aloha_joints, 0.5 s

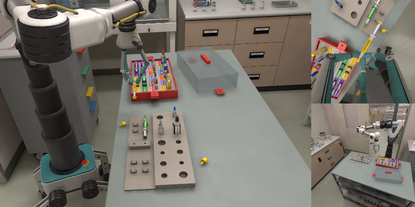R joints 60 80 -66 124 -97 88 60, 349 -317 126, 0 0 -100, -95 30 0, 6, tips 0 -16 200, 5 4 198, -4 4 199. Torso joints 462. Base. Camera 151 -1183 629, 26 78 -57, 94 -34 -4
[1.051, 1.401, -1.155, 2.158, -1.699, 1.535, 1.044, 0.04, 0.000, -0.016, 0.200, 0.005, 0.004, 0.198, -0.004, 0.004, 0.199, 0.462, 0.000, 0.000, 0.000]

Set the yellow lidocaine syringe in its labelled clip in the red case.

[1.146, 0.987, -1.204, 2.090, -1.770, 1.689, 1.335, 0.00, 0.000, -0.005, 0.196, 0.000, -0.003, 0.196, 0.001, -0.006, 0.196, 0.462, 0.000, 0.000, 0.000]
